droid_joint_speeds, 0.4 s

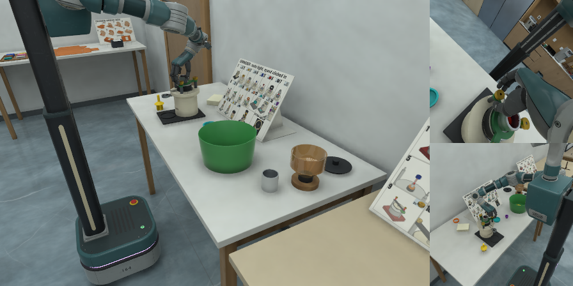R joints 72 6 -102 57 110 -104 -141, 455 6 942, -12 -4 -99, -96 -24 13, 31, tips 15 24 125, 24 70 125, 6 70 125, -10 40 66, -21 39 60. Torso joints 844. Base. Camera 29 -1288 1333, 36 80 -48, 90 -43 -4

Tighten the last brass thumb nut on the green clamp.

[0.00, 0.01, 0.01, 0.01, 0.01, 0.00, 0.02, 0.85, 0.000, 0.018, 0.000, 0.000, -0.018, 0.003, 0.000, -0.015, -0.001, 0.000, 0.000, 0.000, 0.000, 0.000, 0.000, 0.000, 0.000, 0.000, 0.000]
